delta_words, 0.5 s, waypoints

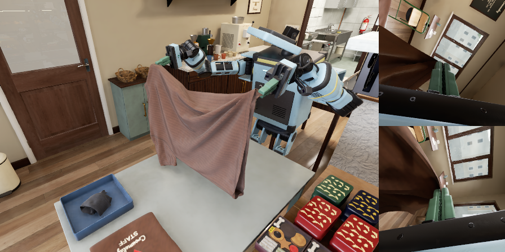R -146 259 1009, -74 21 -64, -16 -98 -14, 2. L 221 234 589, -74 21 -64, 1 -95 -32, 3. Base. Camera 1649, 0 51 86, 100 0 0

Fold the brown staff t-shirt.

R left 3 near 1 tipaway 0 close 1 L down 2 near 3 tipaway 0 open 2 B499500500
